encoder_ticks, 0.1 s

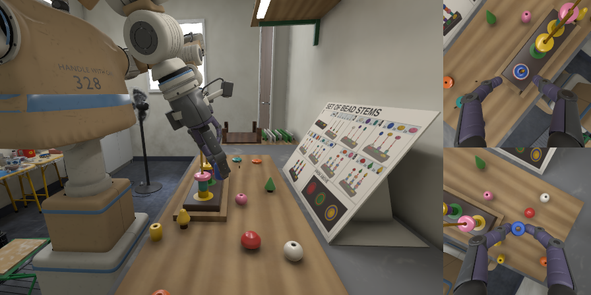R joints 115 38 -116 119 -58 -8 -127, 436 -213 166, 36 16 -92, 42 -91 0, 19, tips 0 -17 146, 0 19 146. L joints 111 24 -114 122 -52 -10 -134, 379 97 146, 26 -30 -92, -76 -65 0, 53, tips 0 35 146, 0 -34 147. Torso joints 507. Base. Camera 465 -577 300, -6 97 -25, 100 6 -2
3352,2485,729,3402,1388,1952,609,19,0,-17,146,0,19,146,3307,2319,754,3439,1461,1929,529,53,0,35,146,0,-34,147,507,0,0,2048

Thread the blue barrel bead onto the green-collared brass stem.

3379,2390,784,3413,1361,1993,676,5,0,-6,142,0,4,141,3305,2432,720,3504,1438,1880,568,54,0,35,146,0,-35,147,507,0,0,2048
